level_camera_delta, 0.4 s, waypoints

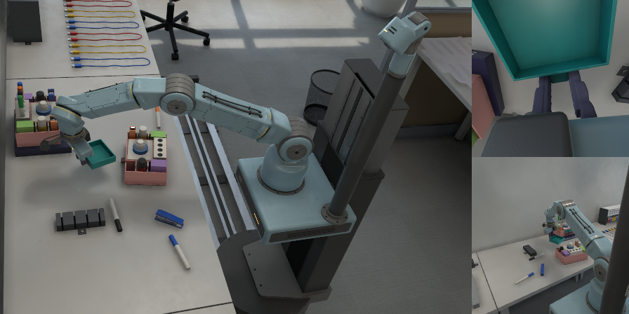R -305 1224 1245, 11 99 7, 62 -2 -78, 21. Base. Camera 1313, 11 67 73, 99 -16 0

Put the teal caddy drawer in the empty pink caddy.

R523528571503556497479 B500500500
